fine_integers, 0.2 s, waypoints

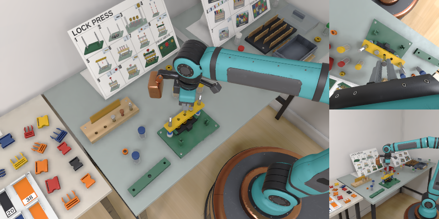R 494 27 150, 0 0 -100, -37 93 0, 14. Camera 304 525 949, 26 -47 -84, -88 -48 0
49362,2733,14999,-5925,30814,13,1421

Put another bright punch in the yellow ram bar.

49399,2832,14198,-5922,30797,-115,20
